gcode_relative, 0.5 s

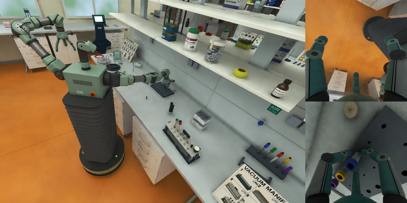R 553 -706 945, 24 -23 -94, -67 66 -34, 27, tips 0 -22 147, 19 11 147, -19 11 147. L 320 319 1366, 0 0 -100, 0 -100 0, 142, tips 0 82 147, 71 -41 147, -71 -41 147. Base. Camera -915 -541 1903, 77 -1 -64, 8 -99 11

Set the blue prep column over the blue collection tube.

T1 G91 G1 X0.0 Y0.0 Z0.0 A0.0 B0.0 C0.0 S16.5
T1 M100 (thumb) 0.0 5.4 0.0
T1 M100 (index) -4.6 -2.4 -0.4
T1 M100 (middle) 5.8 -3.3 -0.5
